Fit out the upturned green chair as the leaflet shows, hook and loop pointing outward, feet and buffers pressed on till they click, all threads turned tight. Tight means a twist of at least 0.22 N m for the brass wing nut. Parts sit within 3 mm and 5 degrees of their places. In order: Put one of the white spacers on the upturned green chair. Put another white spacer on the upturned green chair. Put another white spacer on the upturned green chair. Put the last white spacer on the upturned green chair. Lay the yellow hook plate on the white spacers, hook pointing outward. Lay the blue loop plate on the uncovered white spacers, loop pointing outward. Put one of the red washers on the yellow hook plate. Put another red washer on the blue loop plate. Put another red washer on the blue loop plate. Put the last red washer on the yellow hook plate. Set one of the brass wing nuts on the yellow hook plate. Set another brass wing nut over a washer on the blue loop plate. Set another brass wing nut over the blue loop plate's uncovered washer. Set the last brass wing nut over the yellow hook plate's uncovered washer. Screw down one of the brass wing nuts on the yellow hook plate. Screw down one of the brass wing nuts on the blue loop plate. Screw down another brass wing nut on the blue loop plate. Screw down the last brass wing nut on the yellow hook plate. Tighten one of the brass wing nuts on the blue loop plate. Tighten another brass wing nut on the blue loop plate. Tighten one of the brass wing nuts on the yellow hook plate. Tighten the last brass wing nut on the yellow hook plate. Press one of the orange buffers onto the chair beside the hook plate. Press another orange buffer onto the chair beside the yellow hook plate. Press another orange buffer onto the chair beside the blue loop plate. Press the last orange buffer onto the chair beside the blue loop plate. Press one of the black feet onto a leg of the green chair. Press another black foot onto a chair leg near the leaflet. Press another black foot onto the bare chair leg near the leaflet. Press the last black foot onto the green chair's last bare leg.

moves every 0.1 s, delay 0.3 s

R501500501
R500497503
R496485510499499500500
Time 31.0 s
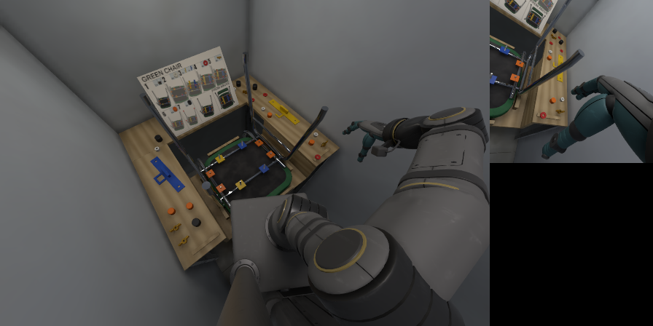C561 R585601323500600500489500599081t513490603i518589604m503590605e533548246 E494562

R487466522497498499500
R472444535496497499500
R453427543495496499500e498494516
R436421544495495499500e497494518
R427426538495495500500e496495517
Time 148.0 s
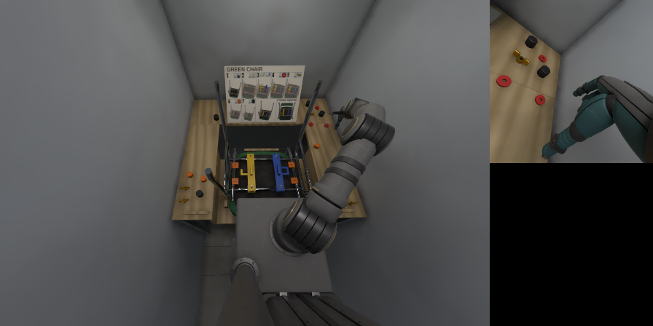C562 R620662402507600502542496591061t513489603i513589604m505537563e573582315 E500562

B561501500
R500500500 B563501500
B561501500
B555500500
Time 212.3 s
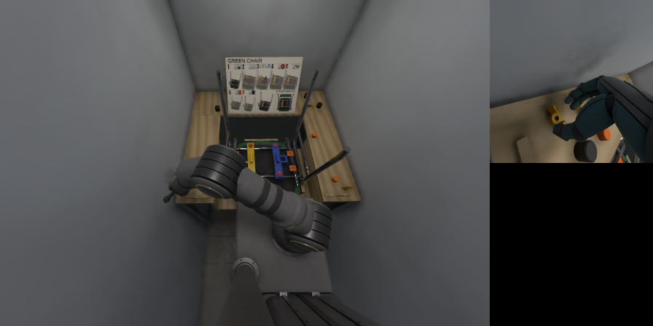C561 R428683323502600498449503586035t513516604i520563606m506563605e487572287 E500562

R501506500t500505500i500494500m500495500
Rt500505500i500494500m500494500
Rt500504500i500494500m500494500
Rt500504500i500494500m500494500
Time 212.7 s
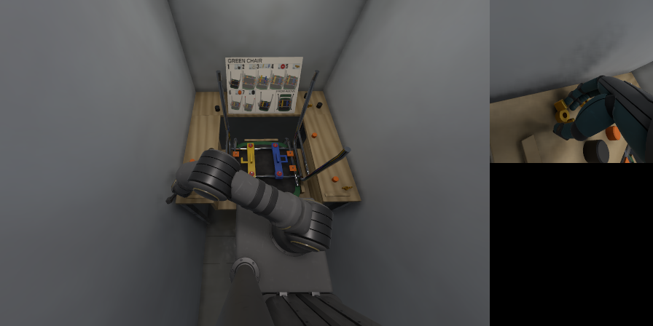C561 R428688323502600498449503586030t513517605i520560606m506560605e485576286 E500562

Rt500504500i500494500m500494500
Rt500504500i500494500m500494500
Rt500505500i500493500m500494500
Rt500502499i500498499m500498499
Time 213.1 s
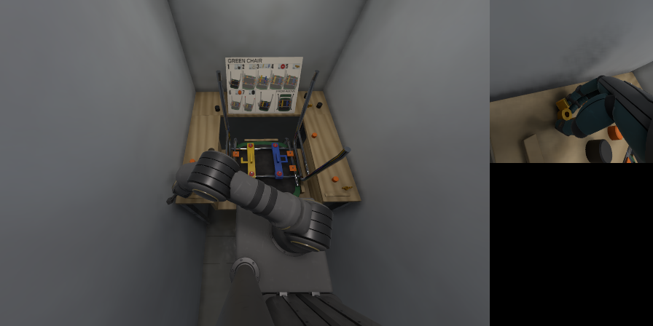C561 R428689323502600498449503586018t513522605i520553606m506553606e485577286 E500562

Rt500508498i499497498m499497498
Rt501513496i499495497m499496497
Rt501516495i498494497m499494497
R501498501
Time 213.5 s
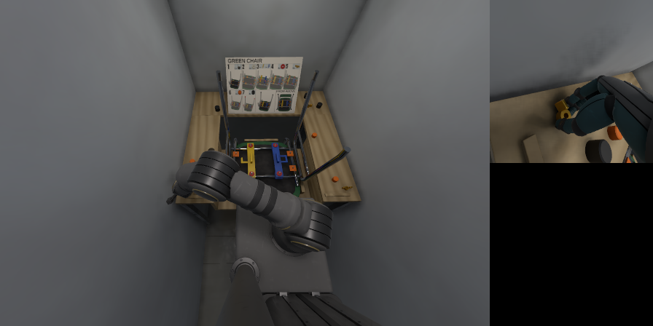C561 R428689323502600498449503586013t513523605i521548606m506549606e485577286 E500562

R502488502i498492498m500493497
R503474503500498500500
R506457504499496499500
R510444504498493499500
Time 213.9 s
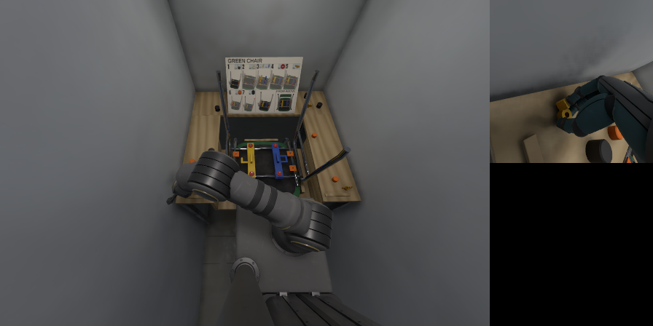C561 R428689323502600498449503586011t513526604i520549605m505549605e485577286 E500562

R513439505498491499500
R515438505498489499500
R516442506498489499500
R516446506498489499500
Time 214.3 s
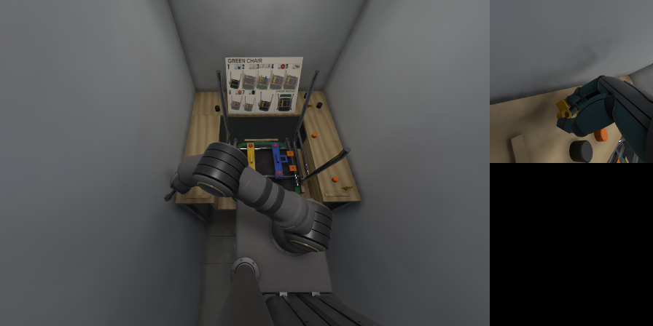C561 R430679324503600497446504584011t513526604i520549606m506549605e490569287 E500562

R516451506498489499500
R516454507498489499500
R516457507498489499500
R517459507498489499500
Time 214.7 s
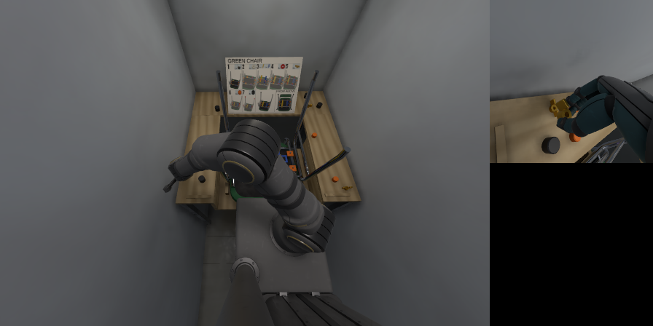C561 R434660325504600495437506577011t513526604i520549606m506549605e504557289 E500562

R517460508498489500500
R517462508498489500500
R518463509499488500500
R518465509499488500500
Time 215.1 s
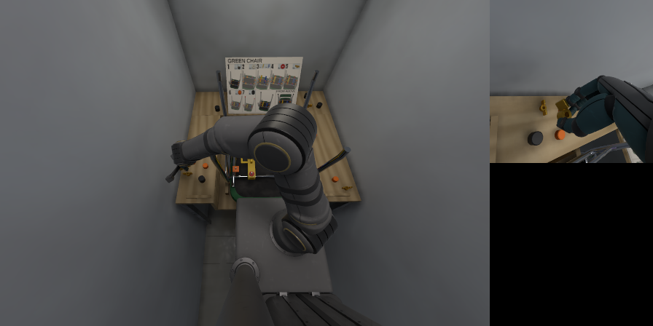C561 R439646327505600494428508569011t513526604i520549606m506549605e516550291 E500562

R520466510499487500500
R521468511498487501500
R523470513498487501500
R525472514499486501500
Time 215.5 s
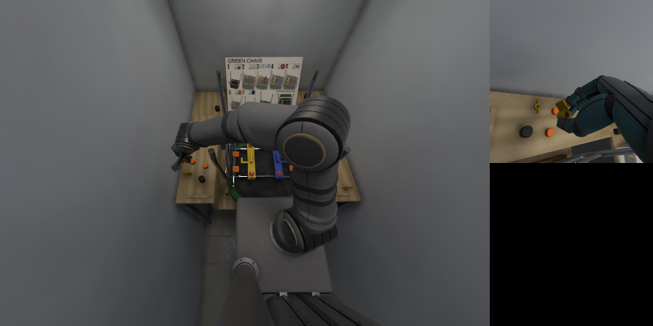C561 R444634330506600493421509560011t513526604i520549606m506549605e526547291 E500562

R529474516500484502500e528500502
R533478518500482502500
R539486521500479503500
R545494523500477503500
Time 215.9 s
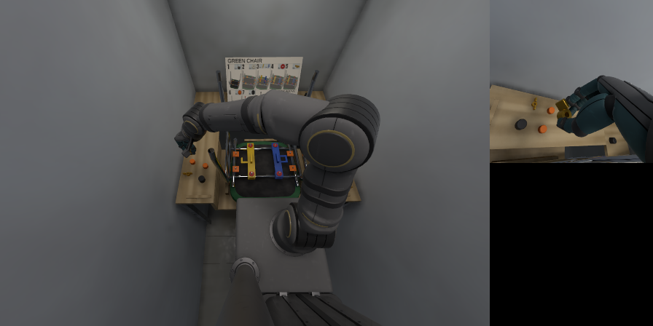C561 R450625333506600492413509548011t513526604i520549606m506549605e534545289 E500562

R550507523500475504500
R552520522501475504500
R553535518501475504500
R551546513502476503500
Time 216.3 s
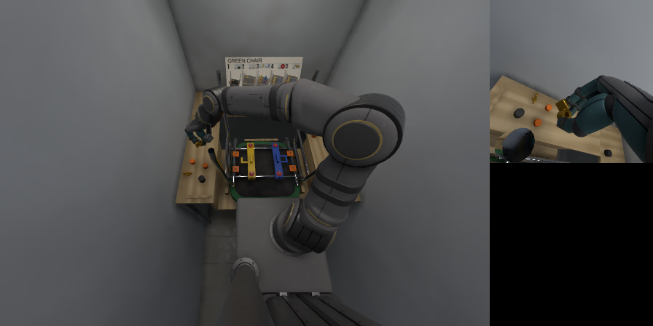C561 R461620339505600494404507529011t513526604i520549606m506549605e545547293 E500562

R548555508502477502500
R545561504501479502500
R542564502501481501500t502513496i498491496
R539566500501482501500
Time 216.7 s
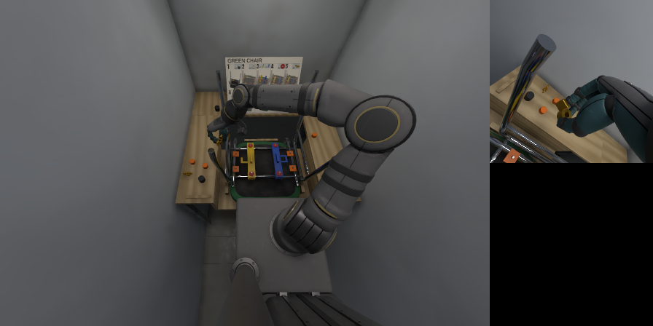C561 R477628345502600496400502502011t513526604i520549606m506549605e559555302 E500562

R536566498501483500500
R535567496501483500500
R533568495501484500500
R531568494500484500500
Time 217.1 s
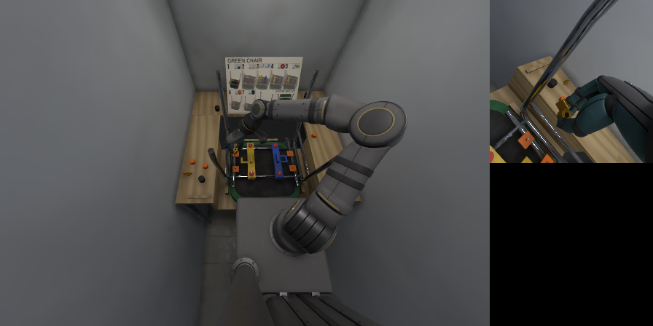C561 R491648346501600498402501480011t513525604i520548605m506549605e569567310 E500562

R528567494500485500500
R524563494500486500500
R518553495501489500500
R512541496501491499500
